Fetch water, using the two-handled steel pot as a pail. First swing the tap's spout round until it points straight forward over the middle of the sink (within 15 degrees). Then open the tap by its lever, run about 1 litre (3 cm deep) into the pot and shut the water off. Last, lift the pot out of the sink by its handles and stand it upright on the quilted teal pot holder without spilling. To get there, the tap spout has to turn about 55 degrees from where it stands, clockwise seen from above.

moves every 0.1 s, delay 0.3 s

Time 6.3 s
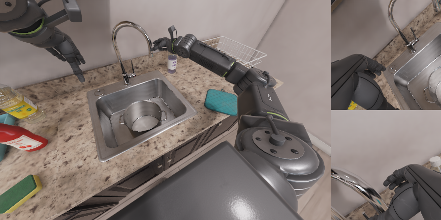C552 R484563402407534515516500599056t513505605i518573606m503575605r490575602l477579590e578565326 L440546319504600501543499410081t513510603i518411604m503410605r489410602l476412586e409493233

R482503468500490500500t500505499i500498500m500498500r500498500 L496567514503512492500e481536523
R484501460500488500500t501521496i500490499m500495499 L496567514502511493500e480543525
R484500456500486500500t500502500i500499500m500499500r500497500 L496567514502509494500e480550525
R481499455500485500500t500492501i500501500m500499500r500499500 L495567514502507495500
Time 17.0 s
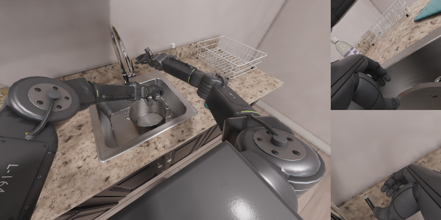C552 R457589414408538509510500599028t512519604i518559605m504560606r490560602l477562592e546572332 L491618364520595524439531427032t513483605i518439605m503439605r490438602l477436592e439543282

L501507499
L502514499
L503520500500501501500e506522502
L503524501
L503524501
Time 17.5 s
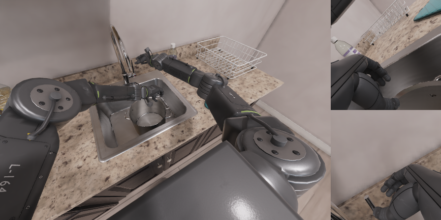C552 R457589414408538509510500599028t512519604i518559605m504560606r490560602l477562592e546572332 L491620364520595524439531427032t513483605i518439605m503439605r490438602l477436592e440544282

L502520500
L501514499
L501508499
hold
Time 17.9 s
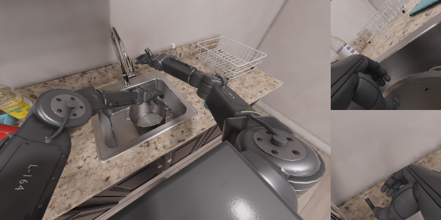C552 R457590414408538509510500599028t512519604i518559605m504560606r490560602l477562592e546573332 L492628365520595523438530427032t513483605i518439605m503439605r490438602l477436592e442551283

L500501498
Lt500497500i500502500m500502500r500503500l500503500
Lt500495500i500504500m500504500r500505500l500505500
Lt500495500r500505500l500505500
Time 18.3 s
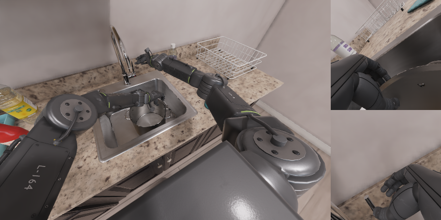C552 R456590414408538509510500599028t512519604i518559605m504560606r490560602l477562592e546573332 L492631366519595523438530427032t513483605i518439605m503439605r490438602l477436592e443555283

Lt500495500i500504500m500504500r500505500l500505500
Lt500496500i500504500m500504500r500505500l500505500
Lt500496500i500504500m500504500r500505500l500505500
Lt500496500i500504500m500504500r500505500l500505500
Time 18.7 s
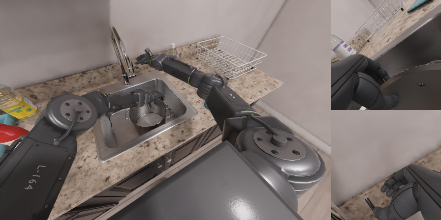C552 R457590414408538509510500599028t512519604i518559605m504560606r490560602l477562592e546573332 L492631366519595523438530427023t513478605i518442605m503442605r490443602l477441592e443555283

Lt500496500i500504500m500504500r500505500l500505500
Lt499496500i500504500m500504500r500505500l500505500
Lt499495500i500504500m500504500r500505500l500505500
Lt500500499i500504500m500504500r500505500l500505500
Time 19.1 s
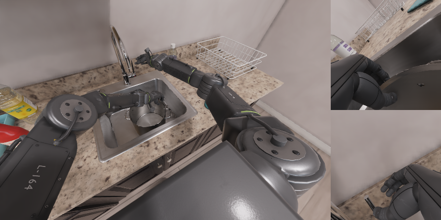C552 R457590414408538509510500599028t512519604i518559605m504560606r490560602l477562592e546573332 L492631366519595523438530427013t513473605i518447605m503447605r490449602l477447592e443555283

Lt500501499i500504500m500504500r500505500l500505500
Li500504500m500504500
Li500505500m500504500
Lt500499500i500502500m500499500
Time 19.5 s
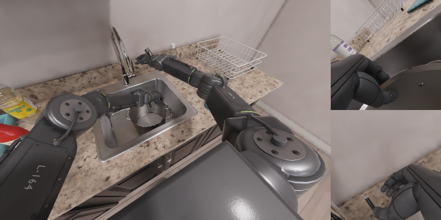C552 R457590414408538509510500599028t512519604i518559605m504560606r490560602l477562592e546573332 L492631366519595523438530427007t513472605i518452605m503452605r490455602l477454592e443555283

Lt502482494i499508496m500503498
Lt504466483i498516491m501508495r500502500l500502500
Lt506459474i498520488m501511494
Lt506462475l502503499
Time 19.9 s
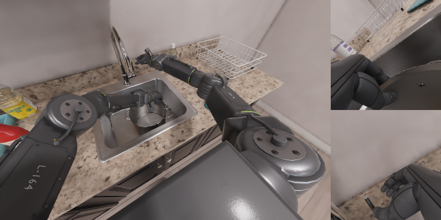C552 R457590414408538509510500599028t512519604i518559605m504560606r490560602l477562592e546573332 L492631366519595523438530427004t513473604i518457605m503455605r490458602l477456592e443555283

L498498501501501499500m499510495r502508496l502504498e502506501
L494498504501502499500l502504498e504508501
L487498510501500499500l502503499e505511500
L481498514500496500500i498520488m499510494e503513499
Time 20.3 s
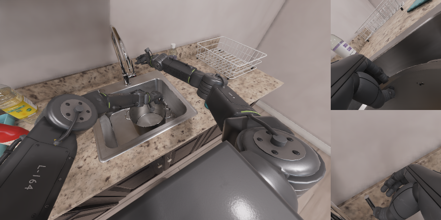C552 R457590414408538509510500599028t512519604i518559605m504560606r490560602l477562592e546573332 L492631365519595523438530427000t513468603i518459604m507458604r489458603l476457592e443555283

L475498517500489500500
L472498518501484500500
L470498517501480500500r500504497l500501500
L469498516501478500500
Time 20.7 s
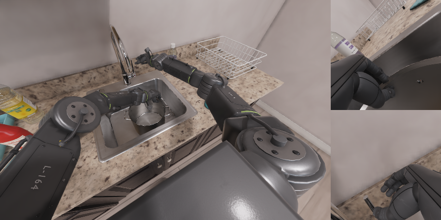C552 R457589414408538509510500599028t512519604i518559605m504560606r490560602l477562592e546572332 L488631369519595523439530427000t514467603i518458604m505458604r491460602l477459591e444557283

L469498513501478500500
L471497511502479500500
L476497508502482500500
L482498505502487500500
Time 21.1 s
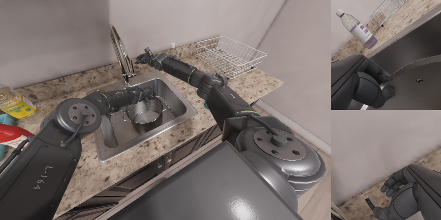C552 R456589414408538509510500599028t512519604i518559605m504560606r490560602l477562592e546572332 L479631375514595526455530416000t514467603i517458604m505458604r490460601l477460591e444558282

L490498501501492500500
L495498499
Lt505464476m499511493r501504498l502501499
hold
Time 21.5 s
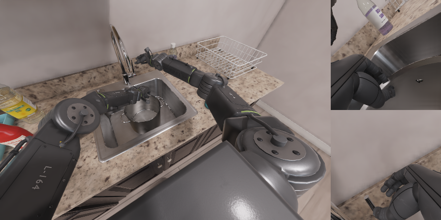C552 R457589414408538509510500599028t512519604i518559605m504560606r490560602l477562592e546572331 L472630378509595529472530409000t514467603i517458604m505458604r490460601l477460591e443558282

hold
hold
Lm501510494l500501500
Lt502480491i499511495m500505497r500502499l500501500
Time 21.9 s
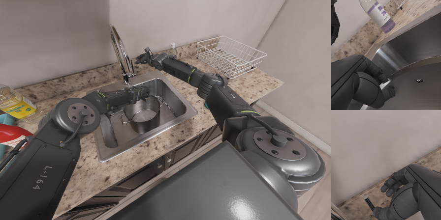C552 R457589414408538509510500599028t512519604i518559605m504560606r490560602l477562592e546572332 L471630379508595529474530408000t514467603i517458604m504458604r490460602l478459591e443558282

Lt501500500i500501500m501500500r500501500l501500500
Lt500501500i500499500m501499500r500499500l500499500
L499498498t500501500i501499500m501498500r500498500l500498500
Lt500501499i500498499r500497500
Li500498500m500497500r500497500l500497500
Lt500508500i500490500m500489500r500487500l500487500
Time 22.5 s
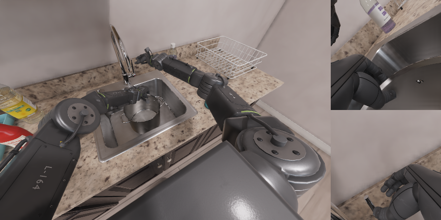C552 R457589414408538509510500599028t512519604i518559605m504560606r490560602l477562592e546572332 L471630379508595529474531409001t514470604i517456605m504457604r490459602l477459591e443558282

Lt499515501i500485501m500486501r500484500l499483501
Lt499511501i500487501m500487501r500488500
Lt499505501m500492501r500491500l500491500
L500499497i500497500l501494499
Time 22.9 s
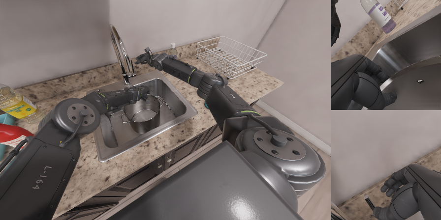C552 R457589414408538509510500599028t512519604i518559605m504560606r490560602l477562592e546572332 L471630379508595530474531409013t514475603i517450604m504449604r490450602l476450592e443558282

hold
hold
hold
R498499497
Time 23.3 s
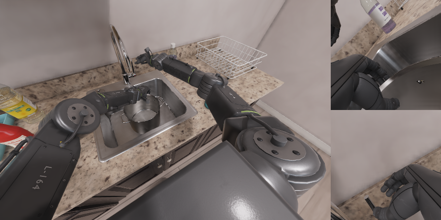C552 R457589414408538509510500599028t512519604i518559605m504560606r490560602l477562592e546572332 L471630379508595530474531409032t512483604i517439605m504439605r490439602l476437592e443558282

R495501497
R490503497
R484505498
R479507498 L499496497t500505500i500495500m500494500r500495500l500496500
R477508499 L499491496t500509500i500491500m500490500r500491500l501494501e495495499
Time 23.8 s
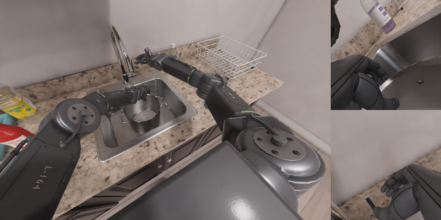C552 R456589414408538509510500599028t512519604i518559605m504560606r490560602l477562592e546573332 L471630379508595530474531409032t512483605i517439605m504439605r490438602l477436591e443558282

R479507498 L497482493500501500500e483487497
R484505498 L495473487500502500500m500496500l500497500e468483496
R489503498t500505500i500495500m500494500r500495500l500495500 L488468477500506499500l500497500e449480490
L479468466501511498500e436479482
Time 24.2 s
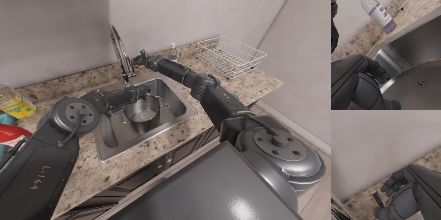C552 R450592415408538509510500600028t512519604i518559605m504560606r490560602l477562592e539573331 L471629379508595530474531409045t512489605i517432605m504432605r490432602l477431592e443557282

Ri500495500m500494499r500495500l500495500 L470472455502517498500e430476473
Rt500504500i500495500m500494499r500495500l500495500 L463477446503522497500
Ri500495500m500495500r500495500l500495500 L459484440503524497500
Rt500503500i500495500m500496500r500495500l500495500 L456491439503526496500e451473466
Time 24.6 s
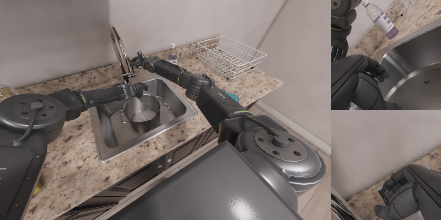C552 R446593415408538509510500599019t512523604i518555605m504555606r490556602l477558592e534573331 L466620373510595530468531411050t512492605i517430605m504429605r490429602l477427592e429552280

Rt500504500i500495500m500495500r500495500l500495500 L454499440503526496500e460479468
Rt500504500i500495500m500495500r500495500l500495500 L451507442502527497500e466489470
Rt500504500i500494500m500495500r500494500l500495500 L450514445502526497500e469503472
Rt500504500i500494500m500500499r500500499l500495500 L451517448501525497500e470516472
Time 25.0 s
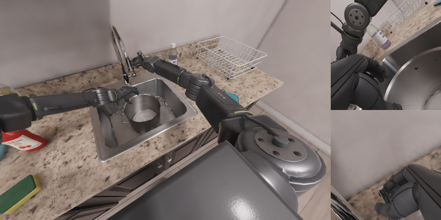C552 R446593415408538509510500599010t513527604i518549605m504549605r490550602l477551592e534573331 L454614356520593531447537423050t512492605i517430605m504429605r490429602l477427592e408544269

Rt500504500m500501499 L456517454501522498500e475521476
Rt501507498i500494498m500497499r500497499l500496500 L465515463500518499500e481522480
Rt503523489i498484493m500492497r500497499l500495500 L476511474499512499500
Rt505536477i497476486m501488494r501495498 L487506484499507500500
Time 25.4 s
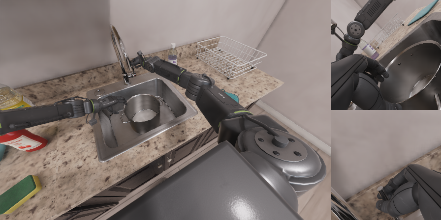C552 R446593415408538509510500599002t513531605i518545606m503546605r489548603l476545592e534573331 L439618340531591527430542442050t512492605i517430605m504429605r490429602l477427592e396543259

Rt506538473i496474484m501488494r501493497
Rt506538474i495476486m500489495l501499500
Rt506535475r501492497
Ri497476486r501491496
